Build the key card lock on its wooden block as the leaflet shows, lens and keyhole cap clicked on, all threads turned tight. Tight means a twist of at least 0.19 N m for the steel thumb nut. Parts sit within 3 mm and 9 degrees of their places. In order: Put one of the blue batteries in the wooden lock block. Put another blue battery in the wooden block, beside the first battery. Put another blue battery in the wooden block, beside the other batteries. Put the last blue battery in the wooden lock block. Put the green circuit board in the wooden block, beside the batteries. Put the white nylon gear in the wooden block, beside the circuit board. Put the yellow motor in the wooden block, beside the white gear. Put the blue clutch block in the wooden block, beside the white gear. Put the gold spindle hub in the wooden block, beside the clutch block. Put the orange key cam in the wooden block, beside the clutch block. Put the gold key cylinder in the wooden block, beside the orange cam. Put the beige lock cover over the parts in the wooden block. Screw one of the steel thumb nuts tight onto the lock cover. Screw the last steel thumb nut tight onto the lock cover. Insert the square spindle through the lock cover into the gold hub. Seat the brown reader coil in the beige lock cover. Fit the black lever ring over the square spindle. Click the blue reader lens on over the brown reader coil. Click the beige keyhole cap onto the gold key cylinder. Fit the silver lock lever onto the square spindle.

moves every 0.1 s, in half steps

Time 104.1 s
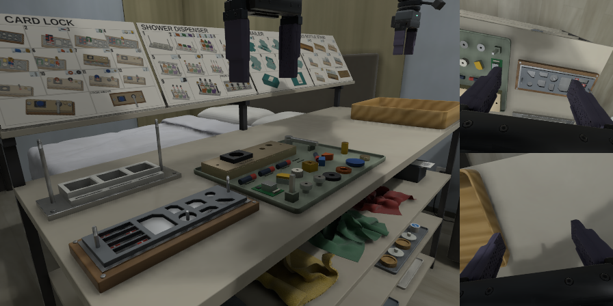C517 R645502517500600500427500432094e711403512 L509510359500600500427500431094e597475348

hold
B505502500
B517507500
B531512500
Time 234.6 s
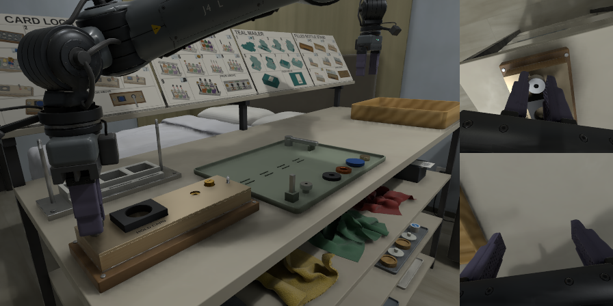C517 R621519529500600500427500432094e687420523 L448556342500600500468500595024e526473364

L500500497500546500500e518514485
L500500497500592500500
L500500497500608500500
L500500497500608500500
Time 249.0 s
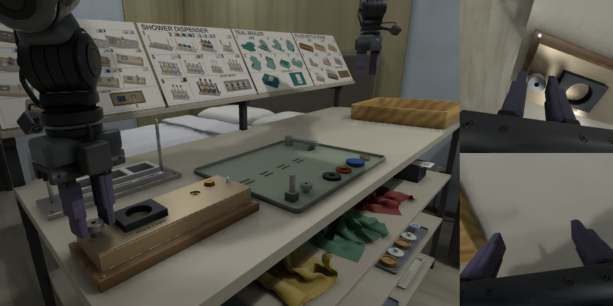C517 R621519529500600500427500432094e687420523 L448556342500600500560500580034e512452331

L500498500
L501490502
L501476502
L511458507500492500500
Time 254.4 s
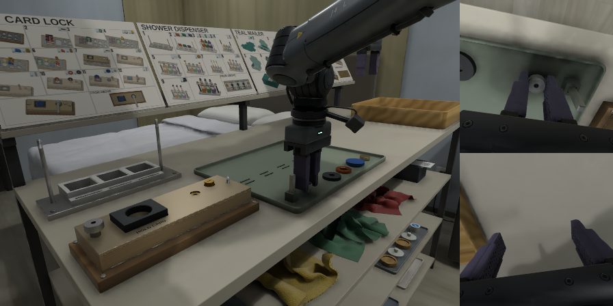C517 R621519529500600500427500432094e687420523 L535567395501600500427501431024e554480322

Le570524512
Le568522514
Le565518516
Le564514517
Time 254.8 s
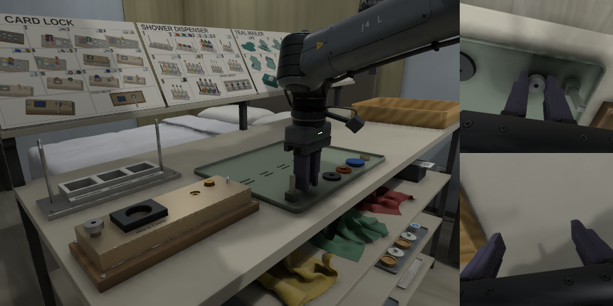C517 R621519529500600500427500432094e687420523 L535567395501600500427501431024e569485325

Le561512517
L498500501e557508518
Le552506516
Le546502514
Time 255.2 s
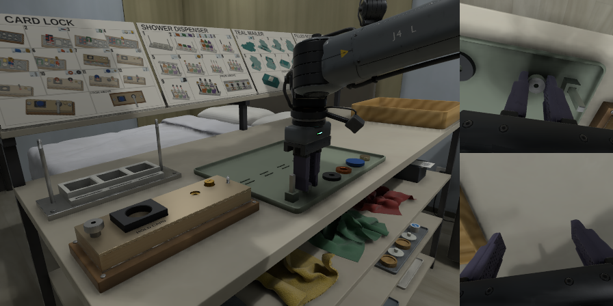C517 R621519529500600500427500432094e687420523 L534567395501600500427501431024e583487330

Le541502512
Le536500512
Le532500510
Le530498511
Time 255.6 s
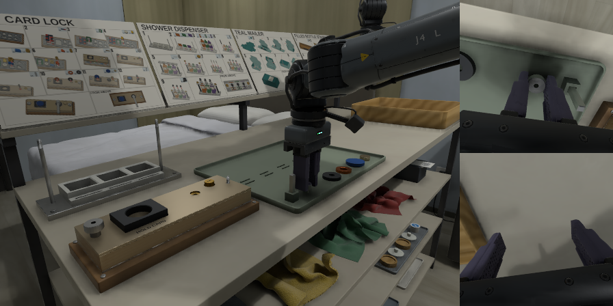C517 R621519529500600500427500432094e687420523 L534567395501600500427500431024e591487333

Le527498511
Le525498511
L500498500
L500490500e516498507
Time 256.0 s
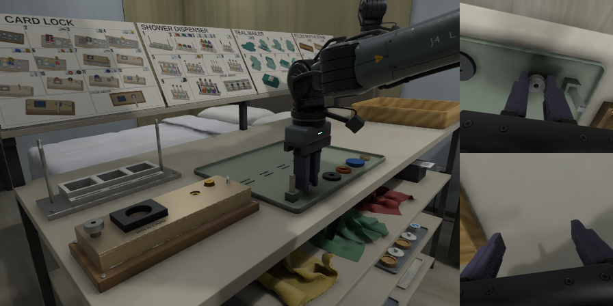C517 R621519529500600500427500432094e687420523 L535567395500600500427500431024e597487335

L499478498e520498509
L499458498e520498512
L490438498500496500500e522498518
L478436495500478500500
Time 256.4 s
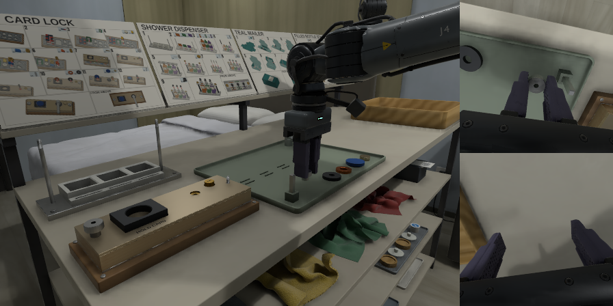C517 R621519529500600500427500432094e687420523 L533558394500600500428500430024e602487338

L468446496500452500500
L462462492500436500500
L464478491500430500500
L468488493500426500500
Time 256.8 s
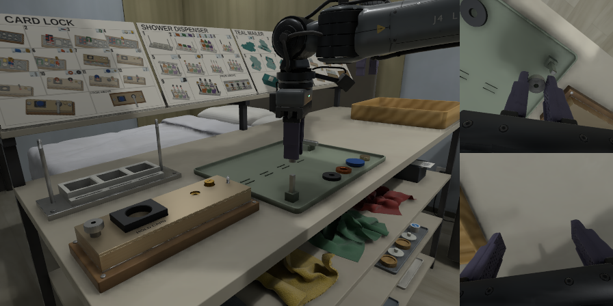C517 R621519529500600500427500432094e687420523 L527549393500600501459501409024e603488345

L471494493497426500500
L472496495498426501500
L474498493500428500500
L478500495500428500500
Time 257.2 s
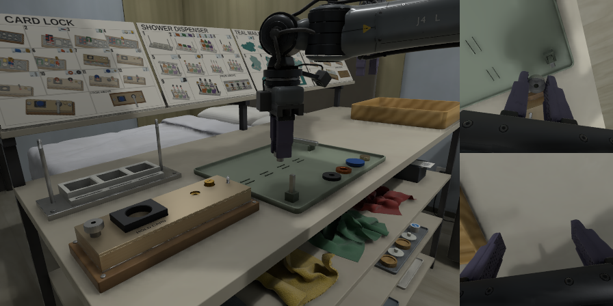C517 R621519529500600500427500432094e687420523 L520548391500600500522500403024e598489346

L478500495500426500500
L476500494500428500500
L476500494500428500500
L478500495498426501500
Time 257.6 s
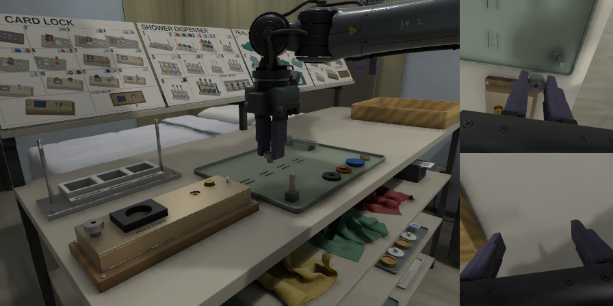C517 R621519529500600500427500432094e687420523 L515548390500600501566500425024e593490347

L478498495498428501500
L475498495500428500500e479504509
L475500495500426500500
L478500495500426500500
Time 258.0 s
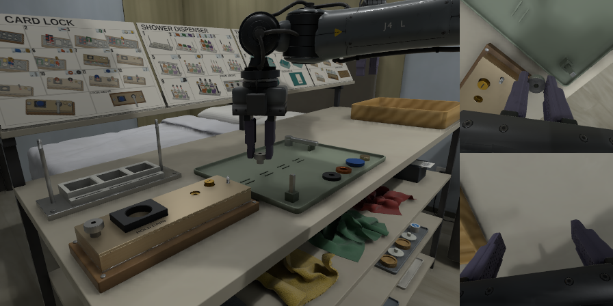C517 R621519529500600500427500432094e687420523 L509548389500600500598500480024e588491348

L476500494500428500500
L476500494500428500500
L478500495500426500500
L478500495500426500500
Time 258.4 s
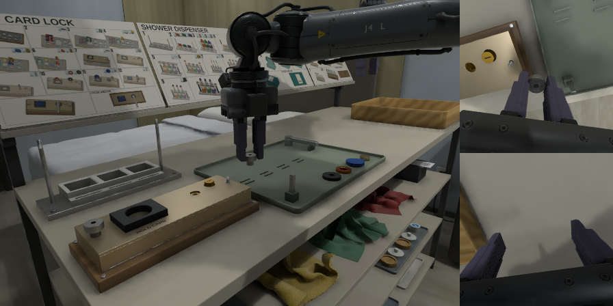C517 R621519529500600500427500432094e687420523 L504548387500600500593500537024e582491349

L476500494500428500500
L475498495500428500500
L478500495500428500500
L476500494500426500500
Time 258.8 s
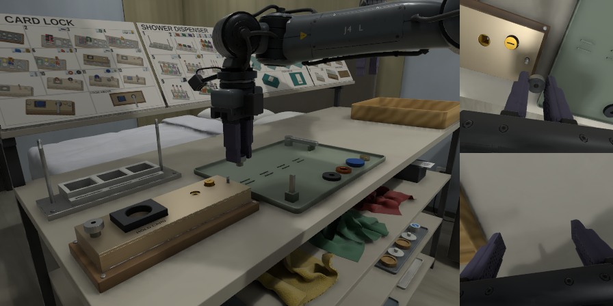C517 R621519529500600500427500432094e687420523 L499548386500600501559500581024e575492351

L476500494499426498500
L479506497499440498500
L482514497500456500500
L492518499500474500500
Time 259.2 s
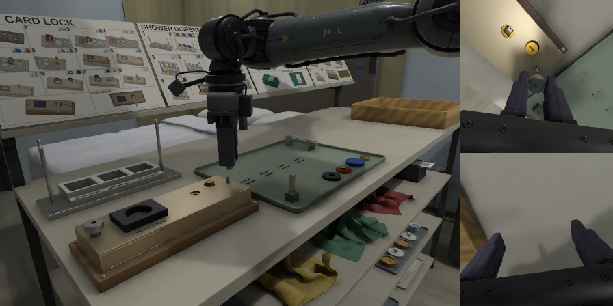C517 R621519529500600500427500432094e687420523 L494550385500600501515499599024e570491355

L497514500
L499508498
hold
L500500500
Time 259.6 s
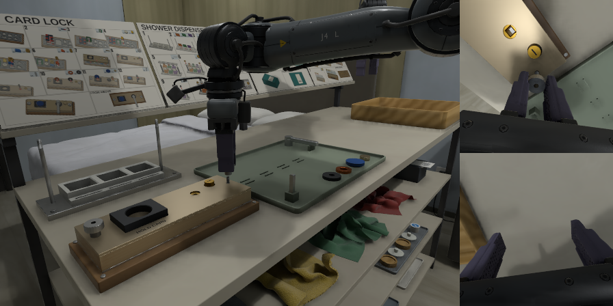C517 R621519529500600500427500432094e687420523 L494552385500600500511500599024e570491358

hold
hold
L498502501
L497508503500498500500
L497510503
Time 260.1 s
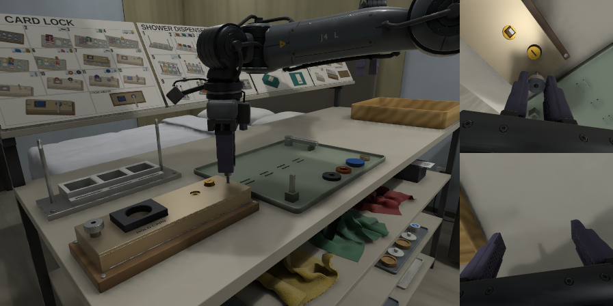C517 R621519529500600500427500432094e687420523 L494552385500600500511500599024e570491360

L498512501
L502514499
L501518502
L500510503
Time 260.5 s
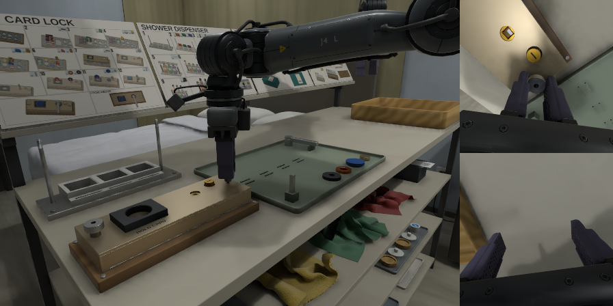C517 R621519529500600500427500432094e687420523 L494556385500600500510500599024e572491364

hold
hold
L498502501500546500500
L498502501500592500500
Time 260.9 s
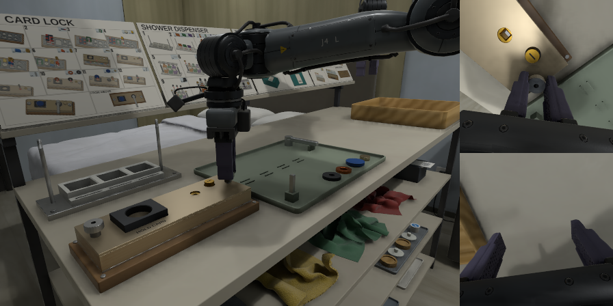C517 R621519529500600500427500432094e687420523 L494556385500600500524500597024e572491363

L498502501500606500500
L500502500500608500500
L499502498501610502500
L499502498500608500500
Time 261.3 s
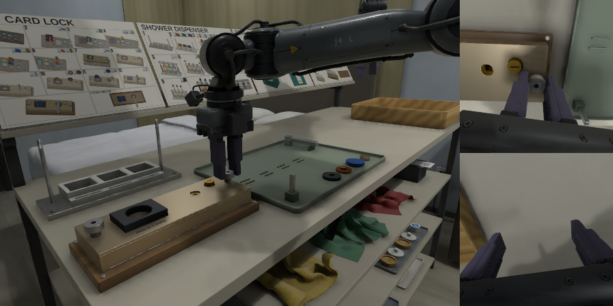C517 R621519529500600500427500432094e687420523 L494556385500600500588499548024e576492360

L497502500498608501500
L497502500498608501500
L496502498498608501500
L496500498500608500500
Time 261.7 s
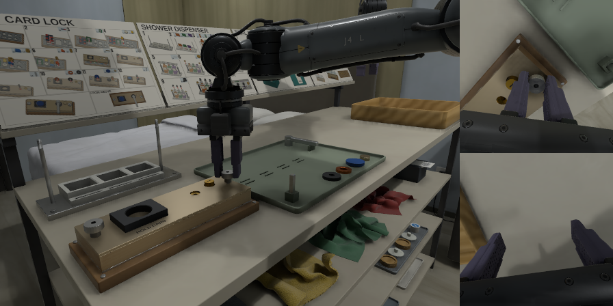C517 R621519529500600500427500432094e687420523 L494556385501600500595499469024e579492358

L496500498500608500500
L496500498500608503500
L494500499500608503500
L494500499498608501500
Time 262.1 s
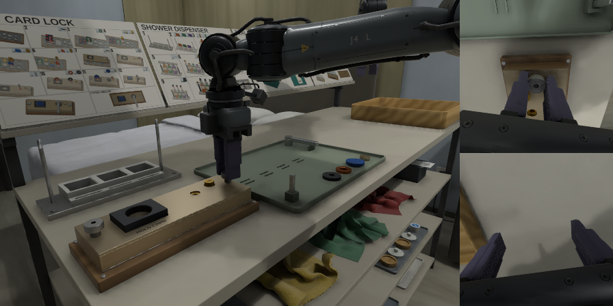C517 R621519529500600500427500432094e687420523 L494556385500600500542500409024e579492357

L494500499498608501500
L494500499500608500500
L494500499500608500500
L493500501500608503500e476498496
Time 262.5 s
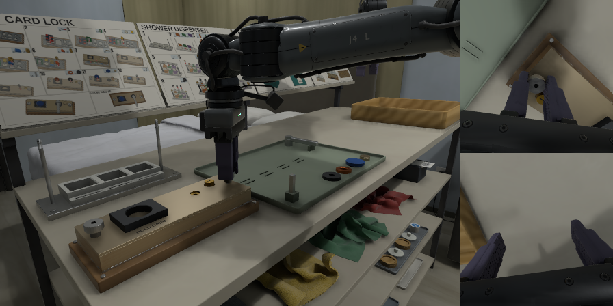C517 R621519529500600500427500432094e687420523 L494556385501600500462500408024e578492357

L494500502500608503500
L494500502498608501500
L494500502500608500500
L494500502501608502500
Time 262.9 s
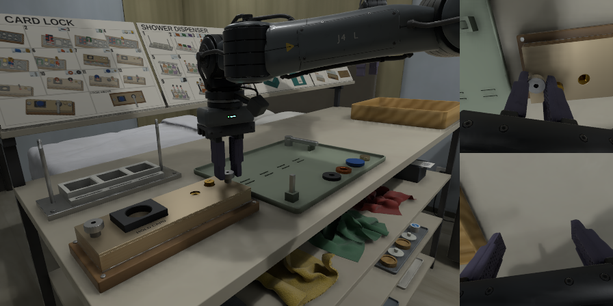C517 R621519529500600500427500432094e687420523 L494556385501600500406500465024e572492357

L495500504501608502500
L497500503500608503500e473496486
L497500503500608503500e483496486
L497500503500608500500e491498492
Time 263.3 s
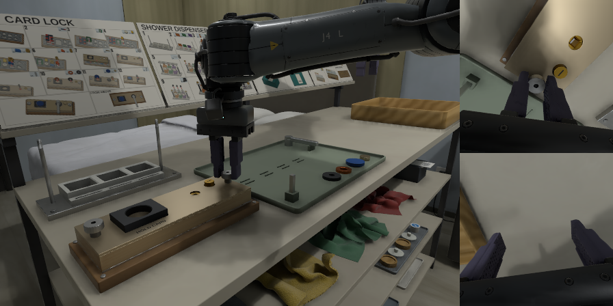C517 R621519529500600500427500432094e687420523 L494556385500600500411500545024e567491356

L497500503500610500500e498498494
L497500503501610502500e501500494
L498500501501608502500e500502497
L498500501500608500500e502502499
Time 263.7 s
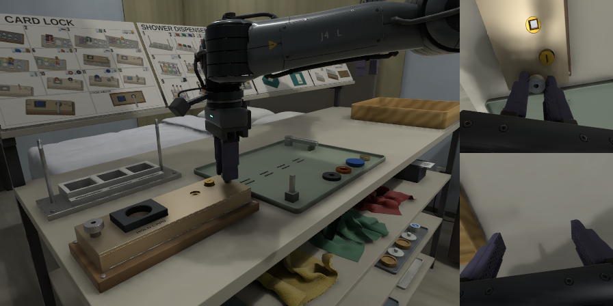C517 R621519529500600500427500432094e687420523 L494556385500600500463500593024e567491356

L498500501500608500500e502500499
L498500501500606500500e500500497
L500500500500606500500e499500498
L500500500500600500500e491500495
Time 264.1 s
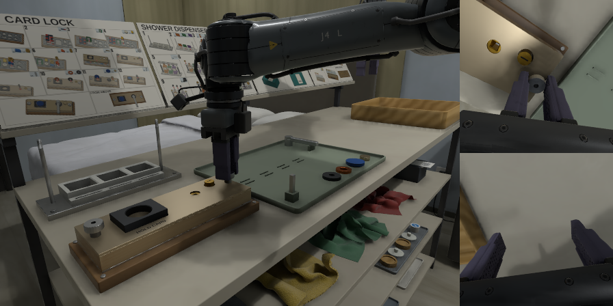C517 R621519529500600500427500432094e687420523 L494556385500600500543500590024e567491356

L499500498500562500500
hold
hold
L499500498500500500510
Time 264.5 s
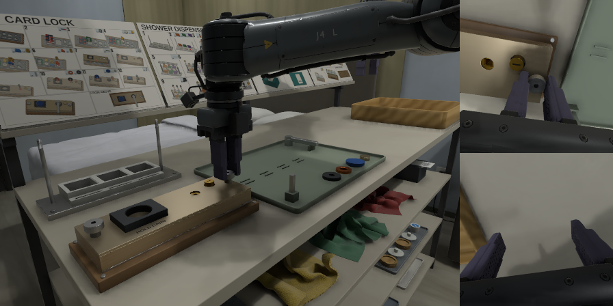C517 R621519529500600500427500432094e687420523 L494556385500600500574500568024e566491355

L499500498500500500507
hold
hold
hold
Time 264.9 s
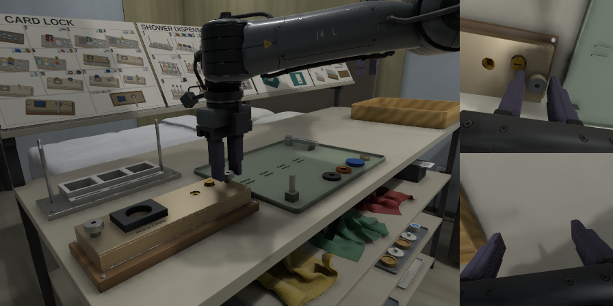C517 R621519529500600500427500432094e687420523 L494556385500600500574500568031e566491355

hold
L500500500500492500500
L498500501500454500500
L500500500500414500500
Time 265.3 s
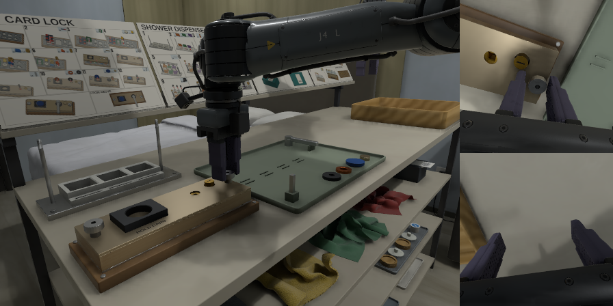C517 R621519529500600500427500432094e687420523 L493556385500600500555500584031e567491356

L503502500500396500500
L501500502501394502500
L500500500500394503500
L500500500498394501500
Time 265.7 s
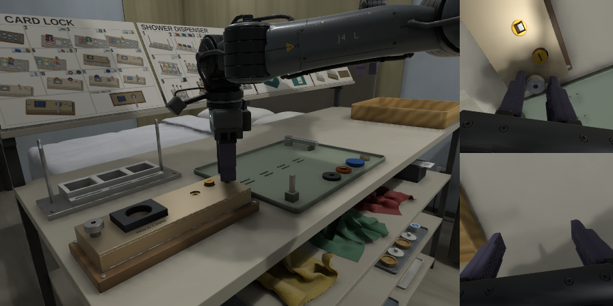C517 R621519529500600500427500432094e687420523 L494556385500600500475500597031e573492357

L500500500500396500500
L500500500500396500500
L500500500500394500500
L500500500500394500500
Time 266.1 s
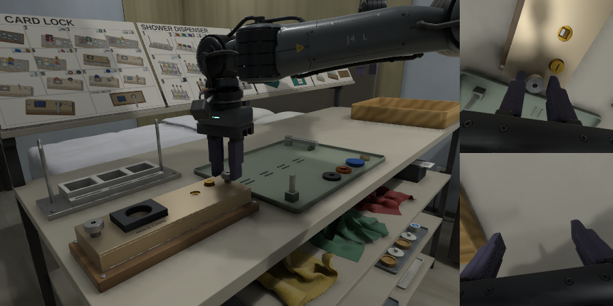C517 R621519529500600500427500432094e687420523 L494556385500600500412500548031e577492357

L500500500498396501500
L500500500498396501500
L500500500500394500500
L500500500500394500500
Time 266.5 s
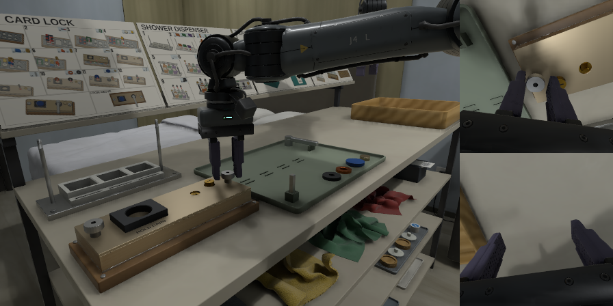C517 R621519529500600500427500432094e687420523 L494556385500600500402500478031e579492357

L500498500500394500500
L499500498500394500500
L500500500500394500500
L500500500500396500500
